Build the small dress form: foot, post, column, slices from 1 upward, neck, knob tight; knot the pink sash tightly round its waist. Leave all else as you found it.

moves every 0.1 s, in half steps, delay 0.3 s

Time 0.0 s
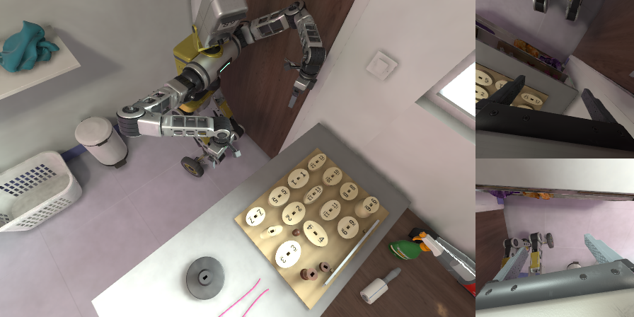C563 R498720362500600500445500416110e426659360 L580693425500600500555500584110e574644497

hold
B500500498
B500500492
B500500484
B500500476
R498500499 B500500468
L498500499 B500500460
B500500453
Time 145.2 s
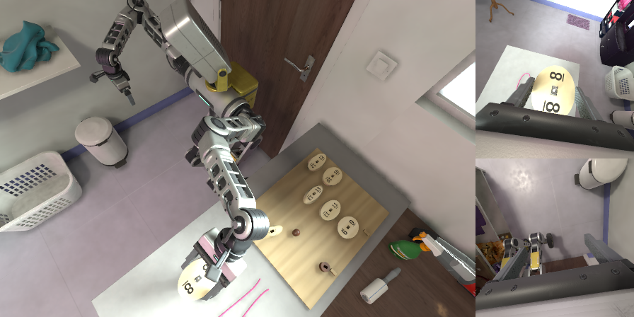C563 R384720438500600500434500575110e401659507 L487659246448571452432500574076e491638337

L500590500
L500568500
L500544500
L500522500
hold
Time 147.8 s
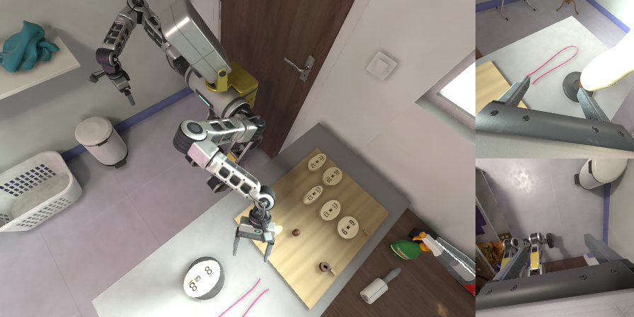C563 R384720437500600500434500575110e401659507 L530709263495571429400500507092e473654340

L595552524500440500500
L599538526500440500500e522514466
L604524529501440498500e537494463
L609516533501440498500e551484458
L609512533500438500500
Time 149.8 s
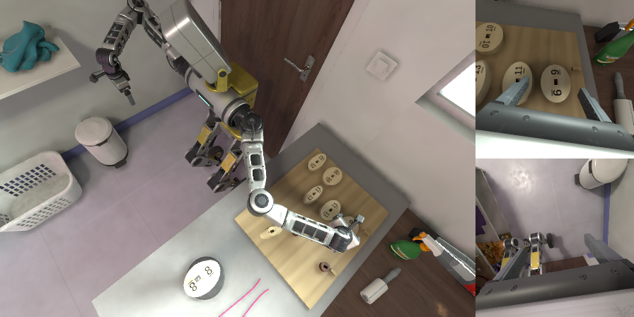C563 R384720437500600500434500575110e401659507 L636736295559571538554501416095e538695306

hold
hold
L501522498
L501546498
L503556499
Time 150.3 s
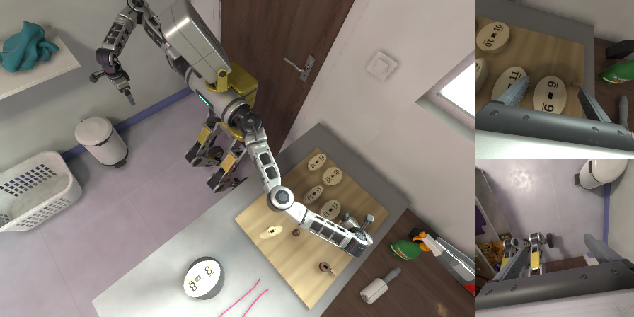C563 R384720437500600500434500575110e401659507 L643737298553571547566500425095e552695309

L501556498500502500500
L500550500
L499538497
L500520500
L500508500500500500460
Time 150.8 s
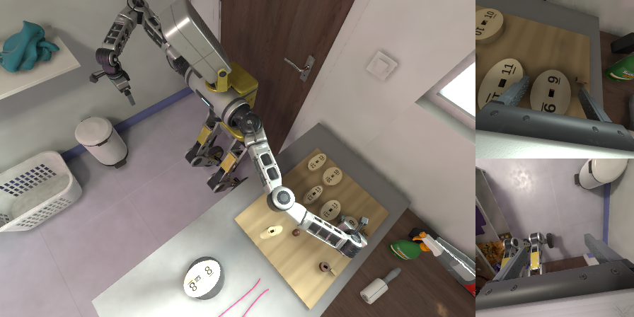C563 R384720437500600500434500575110e401659507 L643747298553571547566500425095e554700310

L499502502500500500460
L497500501500500500460
L497500501500500500490
L500500500500500500490
L500500500500500500490
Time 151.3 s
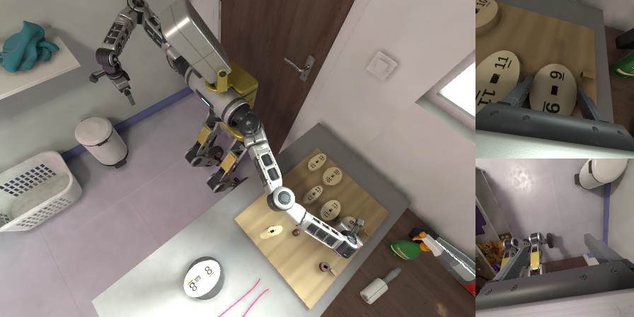C563 R384720437500600500434500575110e401659507 L643753298553570547566500425083e554702311

hold
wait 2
L500478500
L500452500
L496422498500502500500
L490402493500508500500
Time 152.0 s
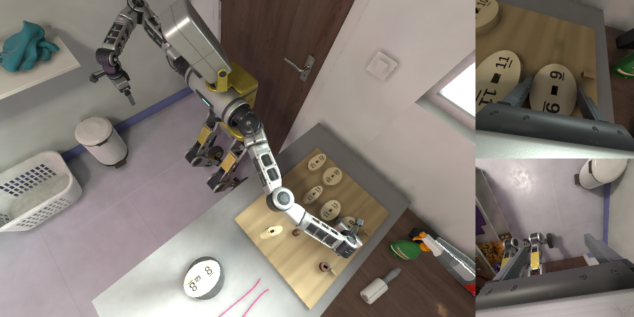C563 R384720437500600500434500575110e401659507 L643752298553570547566500425083e553701311

L471398469500526500500
L449404447500544500500
L433412430501556498500
L426420426501562498500
L425424423502564501500
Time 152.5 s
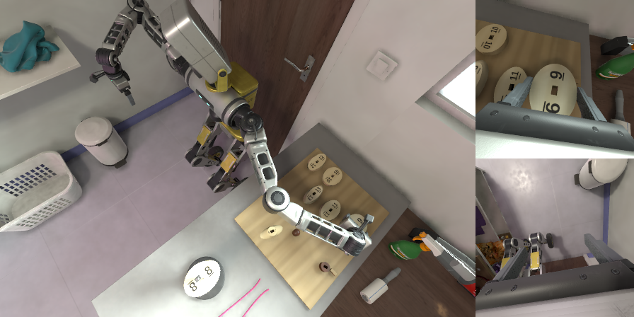C563 R384720437500600500434500575110e401659507 L639729293559571538555500416083e539691306

L425424423502564501500
L422424424500564500500
L420424423500562500500
L417424426501562498500
L414426431500564500500
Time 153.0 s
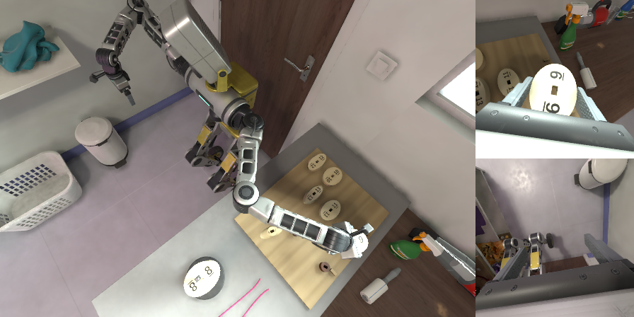C563 R384720437500600500434500575110e401659507 L620710275570571504505500400083e518679306

L408426444500564500500
L400430458500564500500
L391434471500564500500
L386436482500564500500
L380438488502564501500
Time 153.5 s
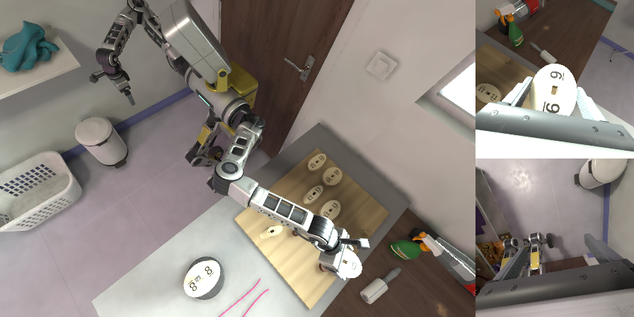C563 R384720437500600500434500575110e401659507 L594687255558571460443500418083e501653318

L378438492502564501500
L378438496500564500500
L378436496500564500500
L376438497502564501500
L377438498502564501500
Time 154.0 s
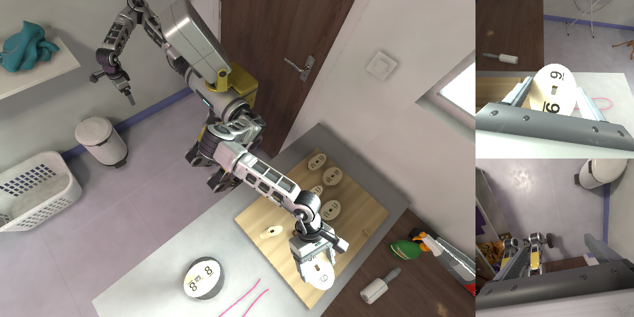C563 R384720437500600500434500575110e401659507 L566672252529571436409500459083e495638334

L377438500500564500500
L377438500499562502500
L374448496499560502500
L369462492502558501500
L370486483502550501500
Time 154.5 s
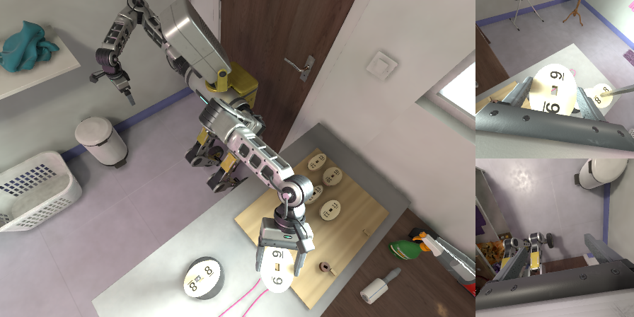C563 R384720437500600500434500575110e401659507 L529652251484571431403501523083e497627348

L376506475500540500500
L398516475499530502500
L427514480499520502500
L463508490
L488502496500502500500
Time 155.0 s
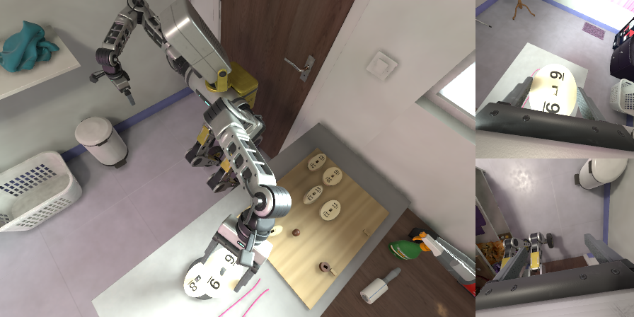C563 R384720437500600500434500575110e401659507 L495647248455571446423501564083e498630343

hold
hold
L497508496502508501500
L493516496502514501500
L495524497499512502500
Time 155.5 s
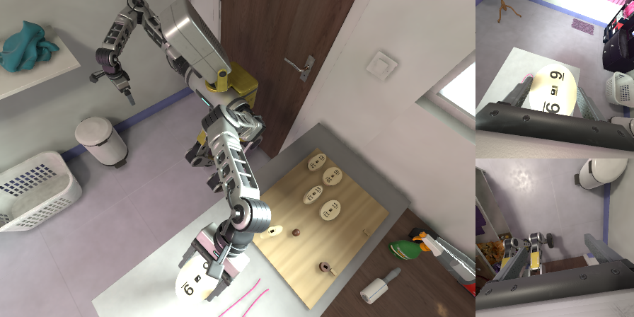C563 R384720437500600500434500575110e401659507 L488648246452571449427500569083e498631341

L497526501e497496505
L499524502500500500500
L500522500
L500514500
L500506500
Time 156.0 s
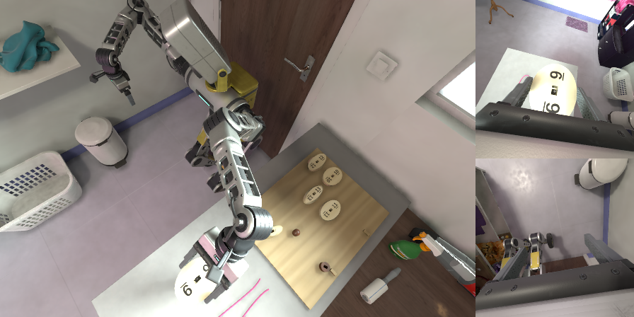C563 R384720437500600500434500575110e401659507 L486653245447570452433500574083e499631340

hold
hold
L500520500
L500542500
L500566500
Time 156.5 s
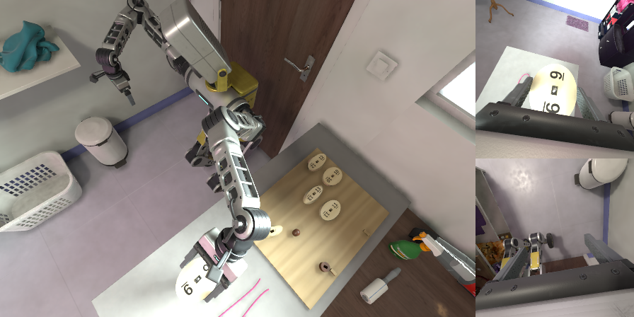C563 R384720437500600500434500575110e401659507 L487656245448571452432500574083e498631340

L500580500
L500584500
L499578502
L499560502
L500540500
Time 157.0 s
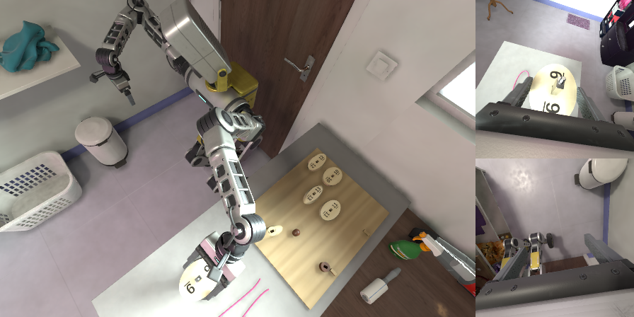C563 R384720437500600500434500575110e401659507 L486674245447570452432500574083e493634340

L502518501
hold
hold
hold
L500502500501500498516
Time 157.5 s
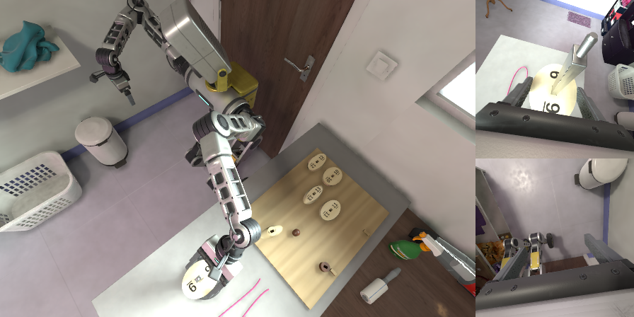C563 R384720438500600500434500575110e401659507 L487683246447570452432500574083e492635339

hold
hold
L509486509
L525468522
L551464546502498501500
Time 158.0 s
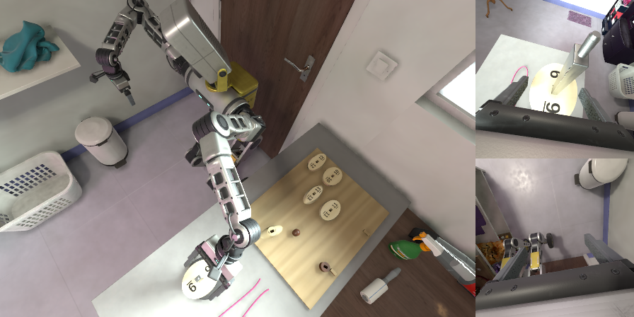C563 R384720437500600500434500575110e401659507 L487683246448571452432500574099e491636339

L579476570503494499500e520458544
L595500578511480492500e505468547
L598522573519464485500
L592536565524452483500
L590542562529448483500
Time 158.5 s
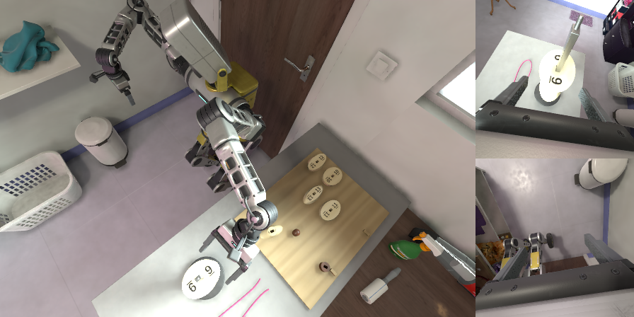C563 R384720437500600500434500575110e401659507 L500677257450572451429499571099e494629346

L585540557528448485500
L577538551524452488500
L573536551524452492500
L574536554523452494500
L575536554522452496500
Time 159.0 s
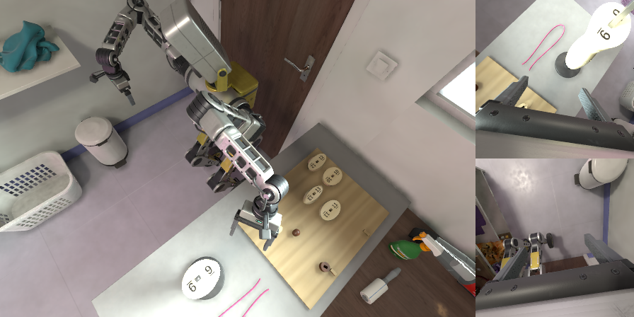C563 R384720437500600500434500575110e401659507 L524686274482587455406498534099e487631353

L575536556521452498500e505514473
L573534555518452500500
L570532552515454501500
L570534552514452503500
L575536556512448504500
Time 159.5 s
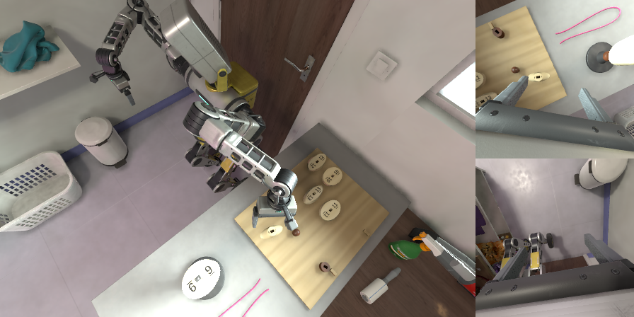C563 R384720437500600500434500575110e401659507 L544696289502595470401499489099e484636347

L573534555508450502500
L564532551506456501500
L567532550504454500500
L577536555501448498500
L575534554499448497500
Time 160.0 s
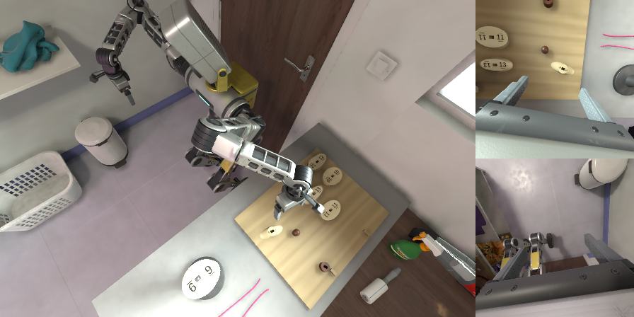C563 R384720437500600500434500575110e401659507 L565706304510598484418499443099e491639335

L566530547497456496500
L568530548497456492500
L579534556496448487500
L577534555496448487500
L565528549497456487500
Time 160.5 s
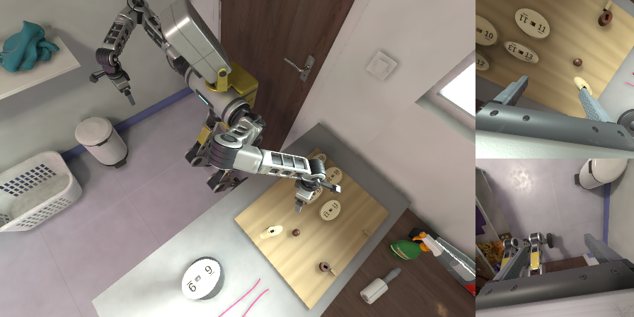C563 R384720437500600500434500575110e401659507 L582714317518598489447500415099e501642326

L567528550497456483500e547520475
L576532557498450479500
L576532557500452478500
L567528550502458479500
L565526549505456478500
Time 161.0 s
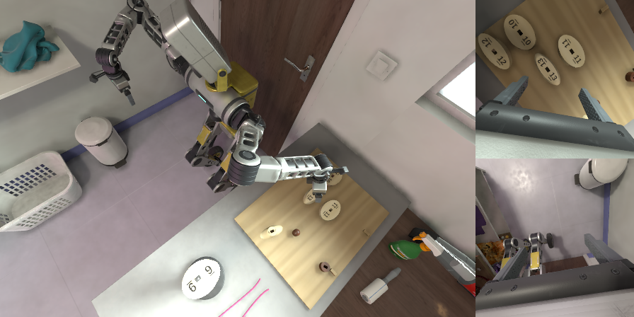C563 R384720437500600500434500575110e401659507 L602722331534594498491501400099e515648317

L575528556507452472500
L580532563510448471500
L578532567513446471497
L568528560514452473500
L557522547514462478500
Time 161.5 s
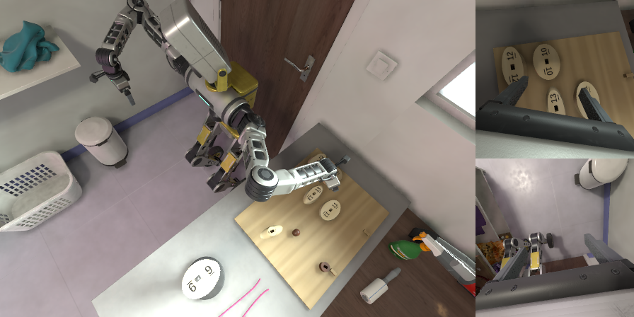C563 R384720437500600500434500575110e401659507 L624732348551582524540501409099e533664308

L536514530507476486500
L514504512503490495500
hold
L498500499
hold
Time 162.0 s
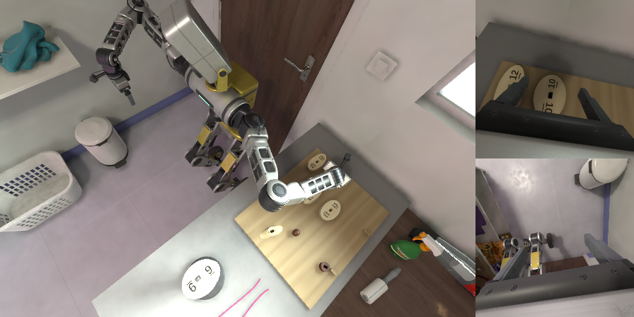C563 R384720437500600500434500575110e401659507 L637737359553571546566500425096e543679307

hold
L500524500
L501546498
L501556498
L500556500
L500550500
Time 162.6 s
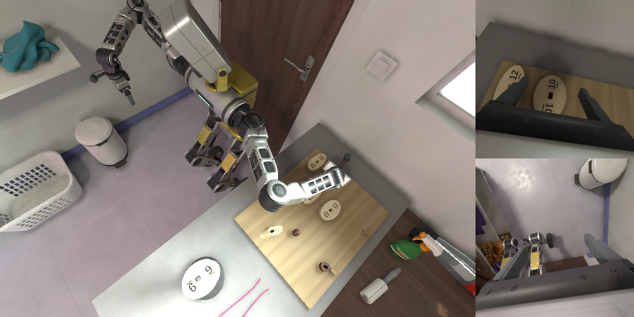C563 R384720437500600500434500575110e401659507 L637740359553571547566500425096e544680307

L500538500
L500522500
hold
hold
L500498500500500500460
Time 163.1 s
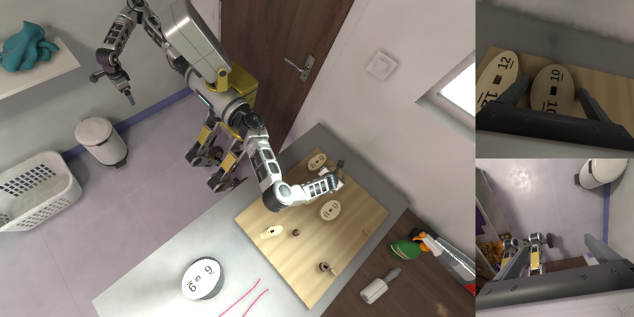C563 R384720437500600500434500575110e401659507 L637753359553571547566500425096e548683308

L498500499500500500460
L498500499500500500460
L500500500500500500490
L500500500500500500490
L500500500500500500490
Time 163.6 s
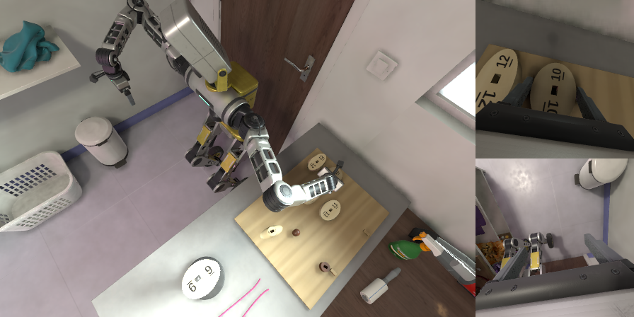C563 R384720437500600500434500575110e401659507 L637753359553571547566500425083e548683308

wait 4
L500478500
L500452500
L497422496500502500500
L493400487500508500500
L474402458500524500500
L457414426500542500500
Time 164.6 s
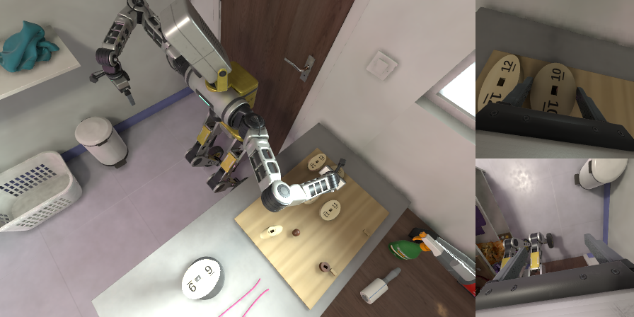C563 R384720437500600500434500575110e401659507 L637743359554571546565500424083e544680307

L447426406500554500500
L442432398500558500500
L440436397500558500500
L438436397500558500500
L437436396500558500500
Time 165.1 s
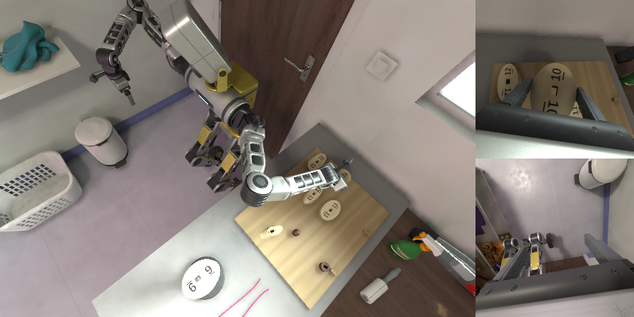C563 R384720437500600500434500575110e401659507 L625720339567571522531500405083e521662309

L435436395500560500500
L434436396502560501500
L434436396500560500500
L429436396500560500500
L425434401500560500500
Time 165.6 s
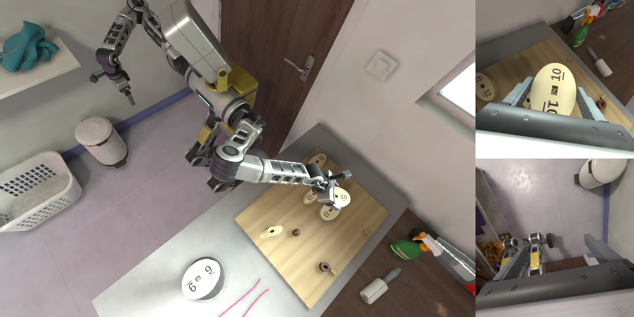C563 R384720437500600500434500575110e401659507 L609704314570571487482500402083e503648320

L414434413499560502500
L403434426499560502500
L392436438500560500500
L385438448500560500500
L381438455499560502500
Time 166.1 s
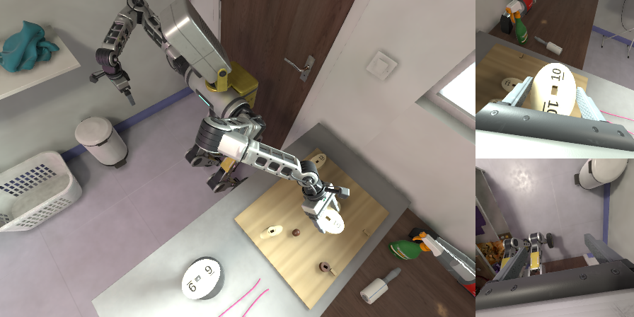C563 R384720437500600500434500575110e401659507 L585685286549571449428500431083e492635340

L382438458499558502500
L382438458500558500500
L381438459502560501500
L381438461501560503500e520476531
L380438463499560502500e526478520
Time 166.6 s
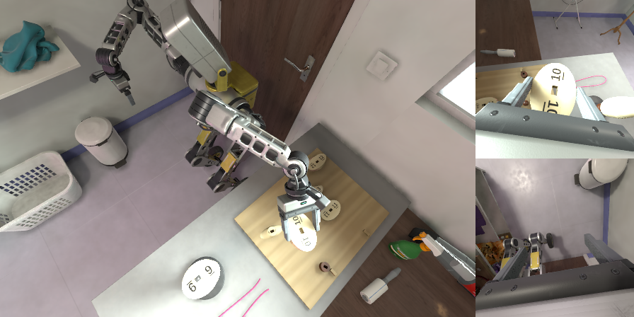C563 R384720438500600500434500575110e401659507 L557669275519571432403501474083e488630353

L380438463499560502500e529482506
L381442461501558503500e532486490
L381450457501556503500e531492475
L382464451499552502500e527500460
L385488439499542502500e521512446
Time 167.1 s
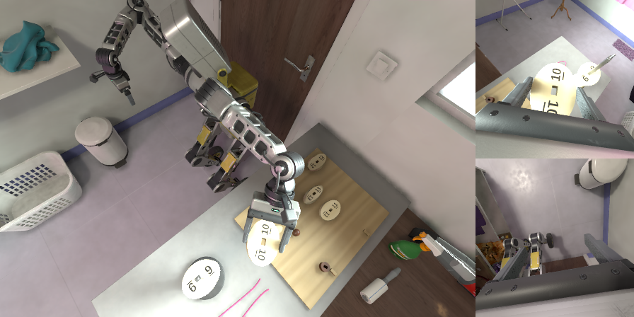C563 R384720437500600500434500575110e401659507 L524652265480571432404501529083e492625359

L393508432499534502500
L415518438499524502500
L439516453501514503500
L468510475501506503500
L491504491499502502500
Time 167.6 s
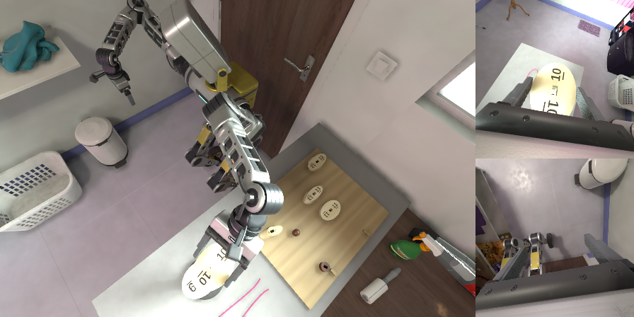C563 R384720437500600500434500575110e401659507 L492647249454571447425501566083e498628345

L501502498
hold
L498502499
L496506498500508500500
L492512498501514498500
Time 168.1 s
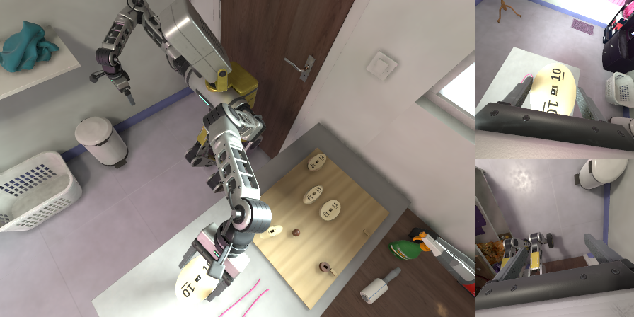C563 R384720437500600500434500575110e401659507 L488649246451571448427500569083e499630342

L495520497501510498500
L498526499500504500500
L500526500
L502524501
L500514500
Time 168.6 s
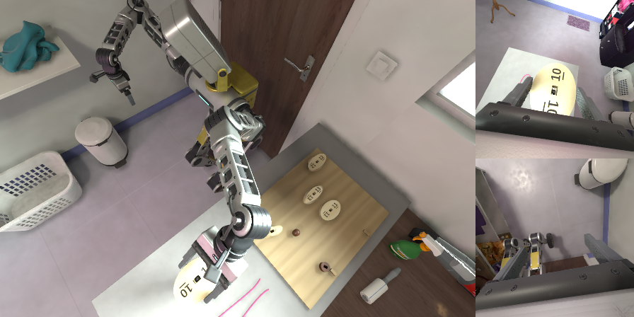C563 R384720437500600500434500575110e401659507 L486652245449571452432500573083e500630340

hold
hold
hold
L500528500
L500560500
L500584500
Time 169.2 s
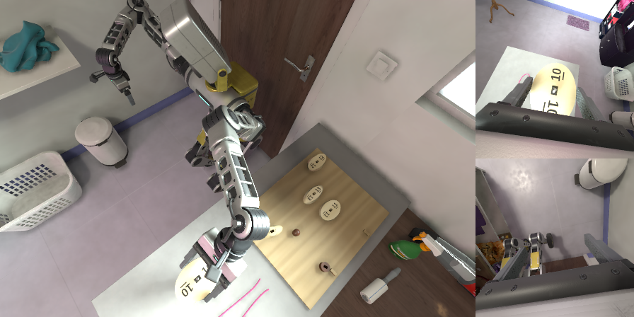C563 R384720437500600500434500575110e401659507 L486656245448571452432500574083e498631341

L500592500
L500578500
L499554502
L499524502
L500508500
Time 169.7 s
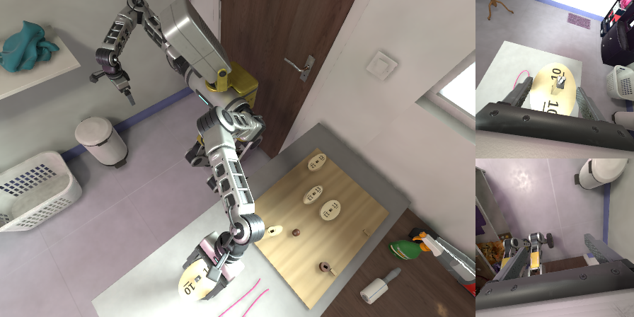C563 R384720437500600500434500575110e401659507 L486674245448571452432500574083e493634340

hold
hold
L500504500500500500516
hold
hold
hold
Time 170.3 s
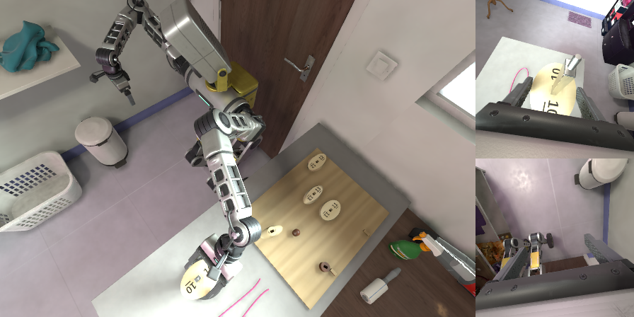C563 R384720438500600500434500575110e401659507 L486679245448571452432500574083e493634340

L508488506
L519470516
L542464537500498500500
L570474561500496500500e520460544
L589494568500484500500e514464552
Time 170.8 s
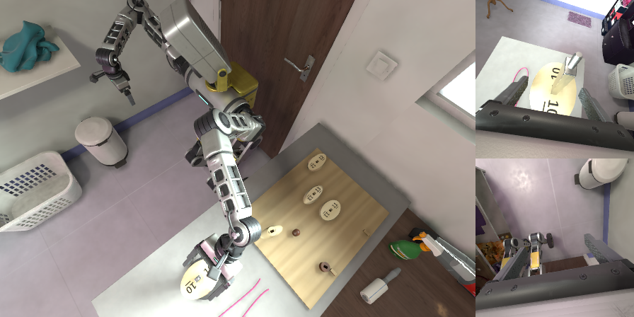C563 R384720437500600500434500575110e401659507 L487679246448571452432500574099e493634341

L599516557500464500500e495478549
L596534545503448499500
L593542534503442499500
L592544531500440500500
L592546531500438500500
